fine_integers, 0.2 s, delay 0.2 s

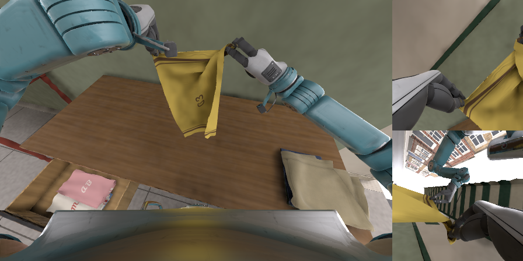R 492 -98 1280, 83 55 8, -47 61 64, 0, tips 18 42 125, 22 53 126, 3 44 122. L 490 108 1278, 50 0 -87, -87 0 -50, 0, tips 15 -44 124, 22 -50 126, 4 -46 125. Base. Head 0 55. Camera 113 0 1441, 57 0 -82, 0 -100 0
49155,-9789,128000,889,15802,10315,0,1778,4173,12534,2231,5289,12645,333,4389,12239,49007,10777,127770,-19301,19244,-5128,0,1452,-4410,12363,2179,-4983,12553,447,-4565,12503,0,0,0,-13,9596

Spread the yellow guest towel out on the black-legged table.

49141,-9833,128001,887,15805,10308,0,2110,8182,10278,1723,2239,10998,524,3833,11798,49004,10816,127771,-19292,19242,-5105,0,2007,-7886,10364,1771,-2319,11099,505,-3395,11774,-2428,-1044,1,-13,9593
